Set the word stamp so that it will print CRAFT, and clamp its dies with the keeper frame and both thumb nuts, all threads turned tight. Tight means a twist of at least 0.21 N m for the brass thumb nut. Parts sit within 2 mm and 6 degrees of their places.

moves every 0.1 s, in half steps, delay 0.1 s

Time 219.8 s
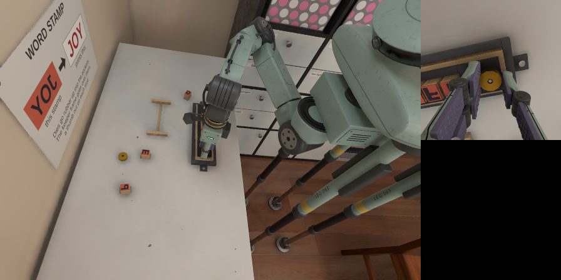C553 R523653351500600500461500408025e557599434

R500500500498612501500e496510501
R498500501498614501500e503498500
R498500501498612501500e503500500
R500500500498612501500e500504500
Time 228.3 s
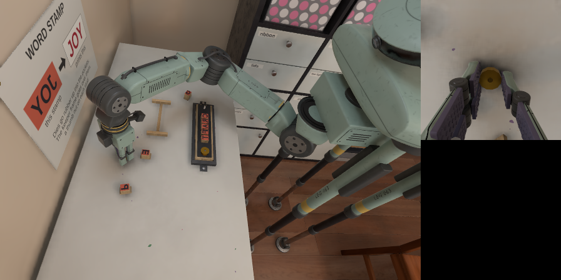C553 R460659343500600500425500566025e522615407

R511438507500490500500
R519450518500478500500
R535464536500458500500e531478537
R556476553500438497500e547474554
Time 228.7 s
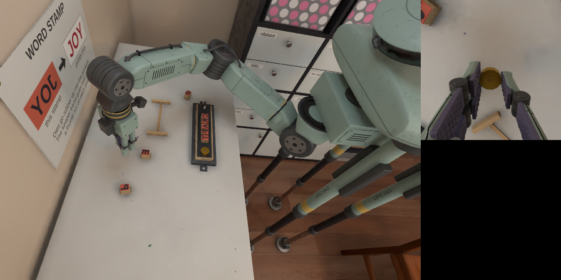C553 R464647347499600500415499552025e526608410

R570488564500422497500e558490569
R577496572502412499500e575486576
R581500574500410497500e577500577
R583500574500410497500e582500570
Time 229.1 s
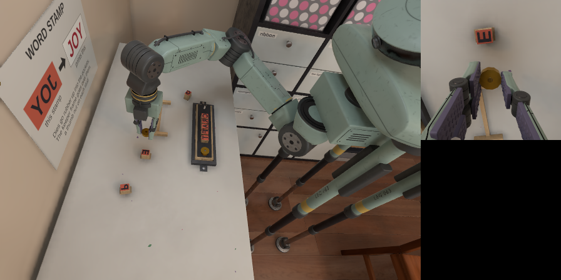C553 R478645360499600500400499502025e536606422

R581502574500410497500e586502565
R579500575500410497500e595492557
R582500576500410497500e600496554
R582500576502410499500e602502547
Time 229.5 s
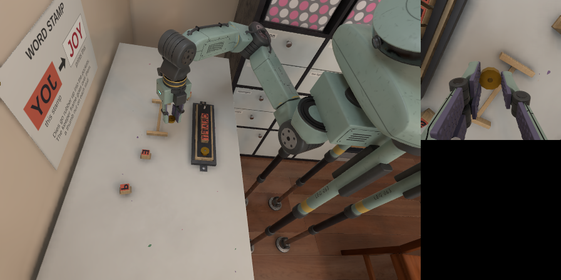C553 R498645378499600500426499433025e561605439

R581502574502410499500e606502539
R579502573502412496500e610498531
R573502567502418496500e604500523
R564502559500428497500e597496513
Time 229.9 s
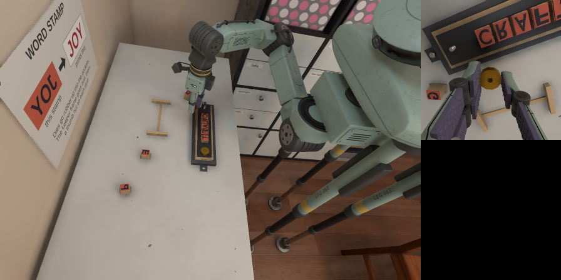C553 R514645393499600500481500402025e584606446

R547504544500446497500e570502509
R527506525502468499500e536514507
R511514511500484500500e514516505
R504518505
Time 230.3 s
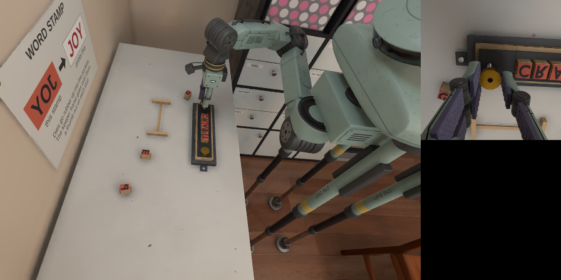C553 R521647400500600500510500400025e595608448

R501512502
hold
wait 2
R500502500
R503504500
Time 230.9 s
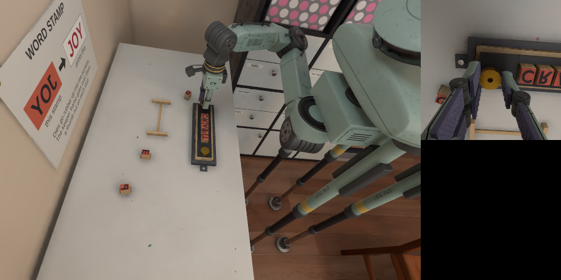C553 R522649400500600500510500400025e595609448

R504506499
R503506500
R500508500
R500508500
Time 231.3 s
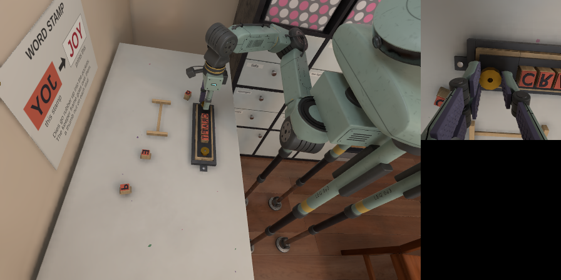C553 R522650400500600500510500400025e596610448

R500508500502500499500
R500510500
R500510500
R500508500
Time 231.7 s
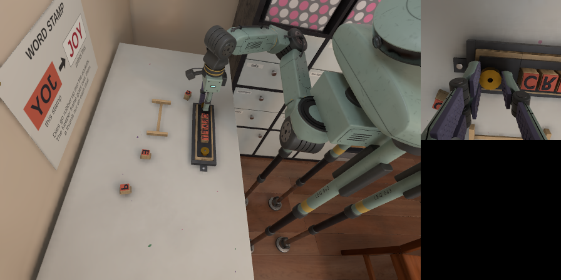C553 R522652400500600500510500400025e595611449

hold
hold
R500504500500534500500e509482495
R498504501500568500500
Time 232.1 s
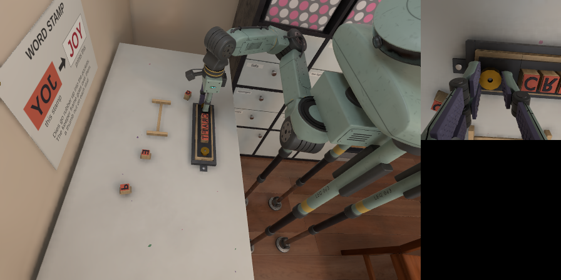C553 R522652400500600500507500400025e595611449

R498502501500592500500e519452485
R498502501500606500500
R498502501501614502500e516464488
R498502501501614502500e509478493
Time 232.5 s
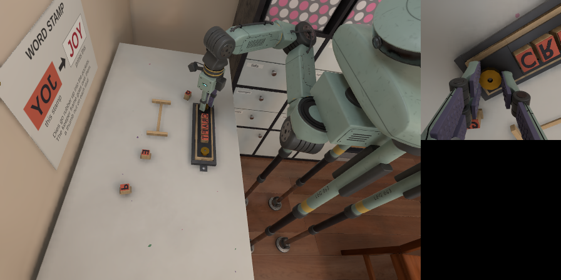C553 R522652400501600500441500420025e598602446

R498502501500612503500e506496498
R498502501500614503500e504498499
R498502501500612500500e503500500
R498502501500612500500e501502502
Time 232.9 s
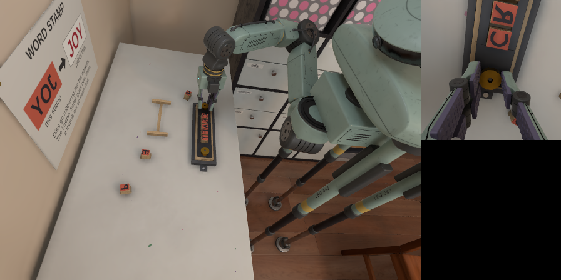C553 R522652400501600500400501500025e599599445

R498502501501612502500e504498499
R500502503500612503500e506502501
R500502503500612503500e504500499
R501502502501612502500e503500500
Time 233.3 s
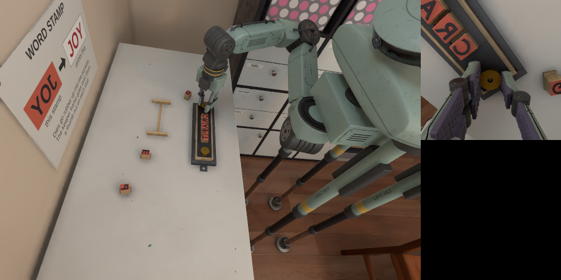C553 R522652400500600499426501567025e600599445

R501502502501612502500e497510502
R501502502501612502500e501504502
R500502500501610502500e502498499
R500502500501612502500e500500500
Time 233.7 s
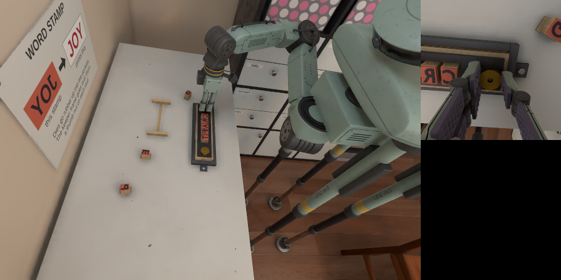C553 R522652401500600499509501600025e600600445

R500502500500614500500e500494497
R500502500500612500500e500500500
R500502500500614500500e502498499
R500502500500614500500e500500500
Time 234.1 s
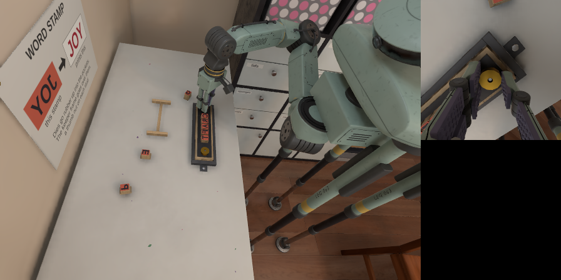C553 R522652400500600500574500567025e600599445

R500502500500612500500e495508504
R500502500500608500500e502496499
R500502500500598500500e500498500
R500502500500578500510e498504501
